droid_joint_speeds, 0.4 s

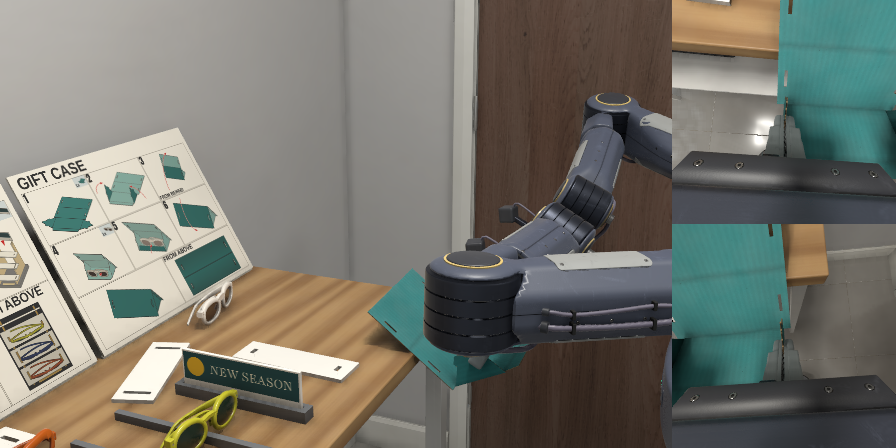R joints 26 70 64 127 65 -80 98, 430 -66 7, 48 1 -88, 3 -100 0, 1. L joints 35 76 71 130 62 -89 95, 421 98 7, 47 1 -88, 2 -100 0, 1. Torso joints 537. Base. Camera 66 1180 554, 45 -84 -29, -88 -47 -3

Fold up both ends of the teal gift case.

[-0.02, 0.09, 0.07, -0.70, 0.73, 0.05, -0.79, 1.00, -0.03, 0.07, 0.12, -0.70, 0.67, 0.05, -0.69, 1.00, 0.001, 0.000, 0.000, 0.000]
